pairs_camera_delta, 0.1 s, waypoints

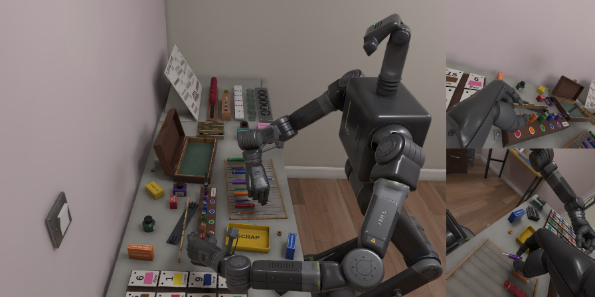R 136 184 1355, 5 81 58, 19 56 -81, 1, tips 15 35 124, 17 58 125, 7 44 64, -10 41 57, -22 41 52. L -65 263 1173, 0 -21 98, 100 4 1, 12, tips 15 -28 125, 15 -66 125, 6 -43 74, -10 -41 66, -21 -39 60. Base. Camera 980, 2 -83 -56

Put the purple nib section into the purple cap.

R: position x=-72 y=-45 z=-10 rotation rx=-3.1 ry=-13.8 rz=+28.0 grip=-1 thumb thumb_x=+2 thumb_y=+9 thumb_z=-3 index index_x=+0 index_y=-7 index_z=-2 middle middle_x=+0 middle_y=+0 middle_z=-1 ring ring_x=-1 ring_y=+1 ring_z=-1 little little_x=+0 little_y=+0 little_z=+0 | L: position x=+0 y=+1 z=+0 grip=-1 thumb thumb_x=+0 thumb_y=+0 thumb_z=+0 index index_x=+0 index_y=+0 index_z=+1 middle middle_x=+0 middle_y=+0 middle_z=+1 ring ring_x=+0 ring_y=+0 ring_z=+0 little little_x=+0 little_y=-1 little_z=-2 | base forward=-1 left=+0 turn_left=+0.0
